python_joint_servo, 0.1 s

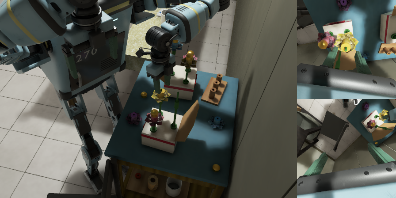R joints 143 33 -85 88 -56 115 -116, 395 -174 559, 0 0 -100, 0 100 0, 110. L joints 120 34 -101 127 92 -82 101, 360 113 261, 14 2 -99, -15 99 0, 47. Torso joints 492. Base. Camera 918 -437 1055, -51 44 -74, 64 77 1
right.servo_j([2.490, 0.574, -1.486, 1.532, -0.972, 2.007, -2.020])
right.gripper.move(0.110)
left.servo_j([2.101, 0.592, -1.761, 2.221, 1.607, -1.432, 1.768])
left.gripper.move(0.047)
torso.move(0.492)
base.move(0.000, 0.000, 0.000)

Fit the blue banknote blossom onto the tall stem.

right.servo_j([2.489, 0.572, -1.487, 1.531, -0.973, 2.007, -2.020])
left.servo_j([2.139, 0.655, -1.716, 2.174, 1.693, -1.476, 1.656])
